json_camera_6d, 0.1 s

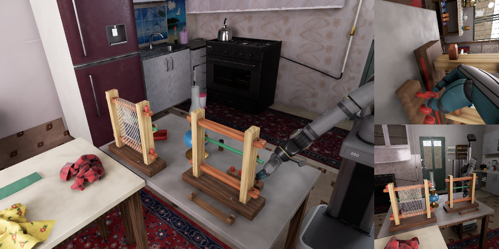R 287 208 1001, -39 55 74, -68 37 -64, 4, tips 13 29 105, 13 53 106, 5 37 56. Base. Camera 1532, -4 -88 -47
{"arm": {"position": [0.287, 0.208, 1.001], "rotation": [0.627, 0.745, -0.229, -0.675, 0.372, -0.637], "gripper": 0.004, "thumb": [0.013, 0.029, 0.105], "index": [0.013, 0.053, 0.106], "middle": [0.005, 0.037, 0.056]}, "base": [0.000, 0.000, 0.000]}

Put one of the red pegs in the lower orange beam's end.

{"arm": {"position": [0.286, 0.192, 0.994], "rotation": [0.626, 0.745, -0.229, -0.676, 0.372, -0.636], "gripper": 0.000, "thumb": [0.013, 0.034, 0.103], "index": [0.013, 0.047, 0.104], "middle": [0.005, 0.037, 0.056]}, "base": [0.000, 0.000, 0.000]}
